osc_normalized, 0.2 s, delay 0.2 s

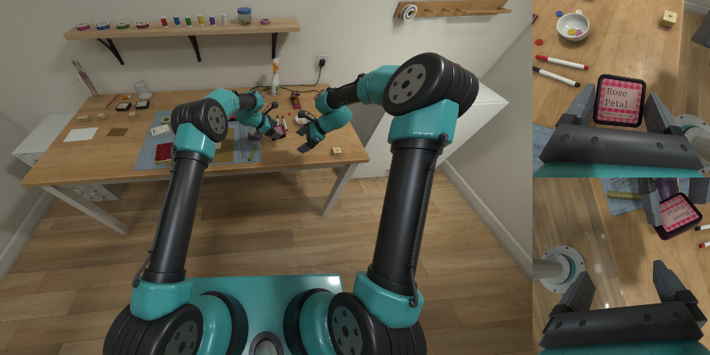R 680 -175 143, 11 61 -79, 99 -7 8, 90. L 802 -69 106, 19 -74 -64, -98 -19 -8, 75. Camera 43 -2 742, 59 -1 -81, -2 -100 0

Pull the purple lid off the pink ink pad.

[0.193, 0.009, -0.135, 0.164, 0.028, 0.039, -0.91, -0.051, -0.039, -0.114, 0.126, 0.057, -0.099, -0.28]
